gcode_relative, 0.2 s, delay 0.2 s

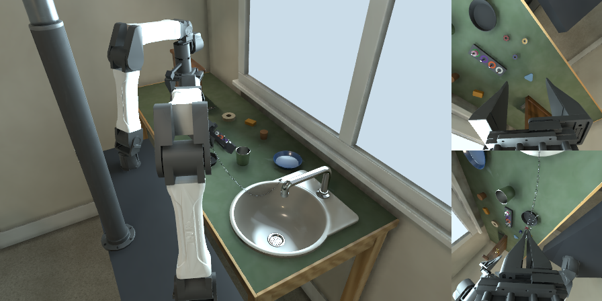R 285 104 983, 32 47 -82, -89 -15 -44, 3. L 317 419 1002, -1 0 -100, -79 61 1, 75. Camera -31 -626 1538, 36 72 -59, 89 -46 -2

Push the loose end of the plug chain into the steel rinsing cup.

T1 G91 G1 X6.6 Y40.7 Z15.5 A1.6 B0.1 C1.7 S0.8
